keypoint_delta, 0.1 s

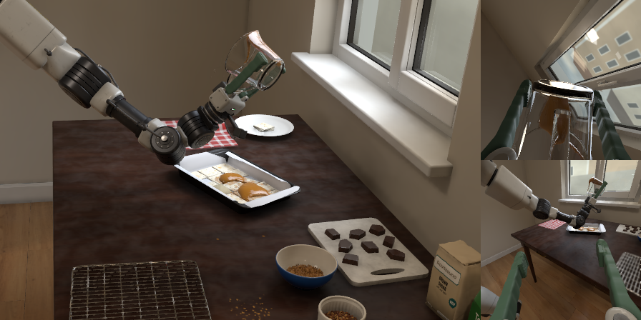R -557 502 1168, 56 17 81, 83 -11 -55, 124. L 99 429 1568, 69 -72 -3, 43 38 82, 105. Camera 794, 3 40 92, 100 -6 0

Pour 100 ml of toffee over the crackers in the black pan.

R500499500499501500499501500 L494509515493498503532527496
